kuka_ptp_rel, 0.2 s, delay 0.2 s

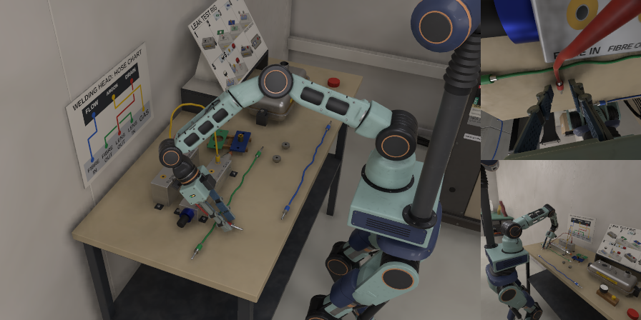R joints -6 66 31 69 -19 84 26, 447 211 29, -55 -11 -83, 18 -98 1, 36. Torso joints 370. Base. Camera -36 1266 1204, 30 -72 -63, -92 -39 0

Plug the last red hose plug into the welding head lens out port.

PTP_REL {A1 -0.04, A2 0.08, A3 -0.01, A4 -0.18, A5 0.00, A6 0.12, A7 -0.03}
GRIP(0.0)
